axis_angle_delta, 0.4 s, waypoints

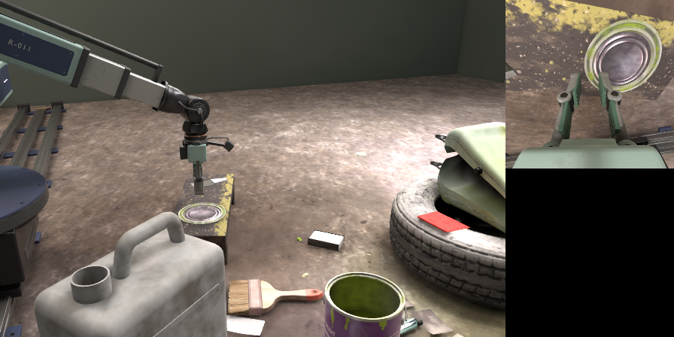R 606 54 151, -1 -7 -100, -15 -99 7, 25. Base. Camera 363 -1138 654, 30 89 -35, 94 -33 -1

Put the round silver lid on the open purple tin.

position: 0.4 -0.2 -4.2; rotation: -0.46 -0.50 0.73 0.7
